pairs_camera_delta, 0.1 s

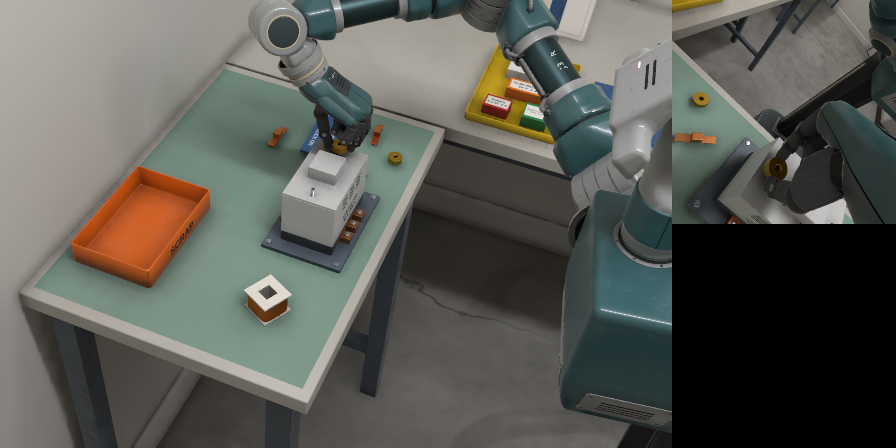R 9 -124 1326, -8 70 71, 98 19 -7, 11, tips 16 27 125, 16 61 125, 7 45 63, -10 43 56, -22 42 51. Base. Camera 977, 7 -70 -71

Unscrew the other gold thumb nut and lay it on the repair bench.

position x=+1 y=-2 z=+0 rotation rx=+1.2 ry=-7.7 rz=-8.5 grip=-11 thumb thumb_x=+2 thumb_y=+18 thumb_z=-5 index index_x=+3 index_y=-17 index_z=-7 middle middle_x=+0 middle_y=+0 middle_z=+0 ring ring_x=+0 ring_y=+0 ring_z=+0 little little_x=+0 little_y=+0 little_z=+0 | base forward=+0 left=+0 turn_left=+0.0
